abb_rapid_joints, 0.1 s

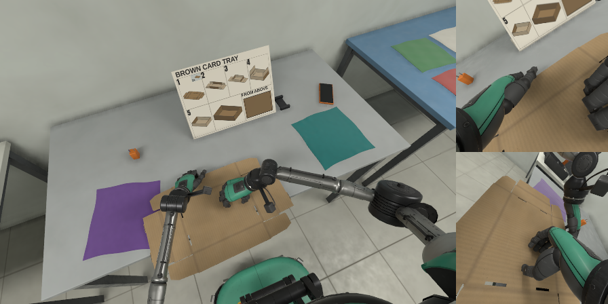R joints 47 28 -66 90 68 -55 -31, 434 28 820, 0 1 -100, 18 98 1, 40, tips 16 17 124, 21 73 125, 4 72 124, -12 75 122, -28 77 109. L joints 23 27 -29 89 33 -55 22, 539 144 803, -3 -24 -97, -99 12 1, 0, tips 64 -96 80, 23 -81 105, 5 -84 111, -13 -78 106, -32 -69 91. Torso joints 313. Base. Camera 201 111 1601, 49 -15 -86, -34 -94 -4
T_ROB_R: MoveAbsJ [46.6,27.5,-66.5,89.9,68.3,-54.5,-31.2], vmax, fine, tool0;
T_ROB_R: g_MoveTo 40.3;
T_ROB_R: Set_thumb [16.1,17.5,124.4];
T_ROB_R: Set_index [21.5,73.5,125.5];
T_ROB_R: Set_middle [3.8,72.1,124.4];
T_ROB_R: Set_ring [-12.3,75.3,121.8];
T_ROB_R: Set_little [-28.0,77.4,109.0];
T_ROB_L: MoveAbsJ [22.8,27.1,-28.8,88.6,32.5,-54.9,22.5], vmax, fine, tool0;
T_ROB_L: g_MoveTo 0.0;
T_ROB_L: Set_thumb [63.9,-95.8,79.7];
T_ROB_L: Set_index [22.8,-80.7,105.1];
T_ROB_L: Set_middle [4.9,-84.0,110.8];
T_ROB_L: Set_ring [-13.0,-78.3,105.5];
T_ROB_L: Set_little [-32.1,-69.1,90.9];
Set_torso [313.0];
Set_base [0.0,0.0,0.0];

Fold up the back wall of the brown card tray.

T_ROB_R: MoveAbsJ [47.3,25.7,-66.9,86.3,69.0,-54.9,-33.7], vmax, fine, tool0;
T_ROB_R: g_MoveTo 45.4;
T_ROB_R: Set_thumb [15.4,18.4,124.5];
T_ROB_R: Set_index [21.1,74.8,125.7];
T_ROB_R: Set_middle [3.8,81.6,127.3];
T_ROB_R: Set_little [-28.0,77.2,108.9];
T_ROB_L: MoveAbsJ [22.8,27.0,-28.9,88.7,32.1,-54.8,22.7], vmax, fine, tool0;
T_ROB_L: Set_thumb [63.9,-96.2,79.0];
T_ROB_L: Set_index [23.3,-80.8,105.1];
T_ROB_L: Set_middle [4.6,-83.4,111.5];
T_ROB_L: Set_ring [-13.0,-78.8,105.4];
T_ROB_L: Set_little [-31.4,-67.6,90.7];
Set_base [0.1,0.1,0.0];
